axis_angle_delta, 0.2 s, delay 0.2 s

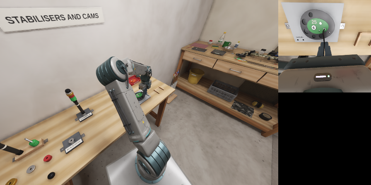R 484 -242 81, -2 -2 -100, 31 -95 1, 3. Base. Camera -4 105 644, 63 -37 -68, -51 -86 0

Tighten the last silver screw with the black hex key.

position: 0.4 -0.6 -0.2; rotation: 0.30 0.08 0.95 5.9; gripper: 0.0
base: 0.0 0.0 0.2
